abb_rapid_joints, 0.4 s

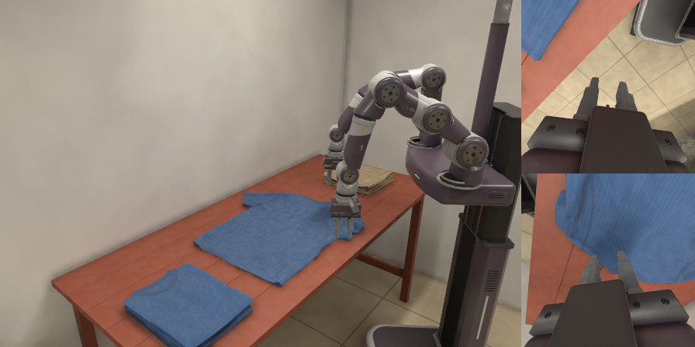R joints 4 3 83 61 0 33 -94, 409 -210 992, 0 0 -100, 100 0 0, 30. L joints 5 48 0 118 1 13 -95, 415 217 991, 0 0 -100, -100 -1 0, 30. Torso joints 863. Base. Camera 589 1408 1690, 8 -92 -38, -100 -8 -2
T_ROB_R: MoveAbsJ [3.6,3.2,82.5,60.6,0.3,33.4,-93.9], vmax, fine, tool0;
T_ROB_R: g_MoveTo 29.7;
T_ROB_L: MoveAbsJ [4.6,48.3,0.5,118.0,0.6,13.4,-94.8], vmax, fine, tool0;
T_ROB_L: g_MoveTo 30.3;
Set_torso [862.9];
Set_base [0.0,0.0,0.0];

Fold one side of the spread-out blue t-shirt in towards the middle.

T_ROB_R: MoveAbsJ [3.6,3.3,82.5,60.5,0.2,33.5,-93.8], vmax, fine, tool0;
T_ROB_L: MoveAbsJ [4.5,48.4,0.5,117.9,0.6,13.4,-94.8], vmax, fine, tool0;
Set_base [45.6,114.4,-13.5];
